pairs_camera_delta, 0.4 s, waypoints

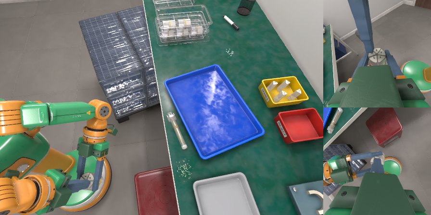R -216 216 496, 23 29 93, -43 89 -17, 0. L -223 229 533, -19 98 10, -93 -21 29, 47. Camera 711, 2 -46 -89

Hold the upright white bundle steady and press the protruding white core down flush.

R: position x=+2 y=+3 z=+7 rotation rx=+0.0 ry=+0.1 rz=+0.0 grip=+1 | L: position x=+0 y=+0 z=+0 grip=-6
